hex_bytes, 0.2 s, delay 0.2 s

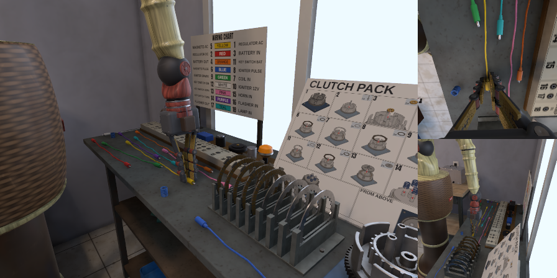R -69 309 632, 7 99 -8, 78 0 62, 11. Camera 330, -1 31 95, 100 3 0

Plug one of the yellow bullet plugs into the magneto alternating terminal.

8E68316788387885ADFFE
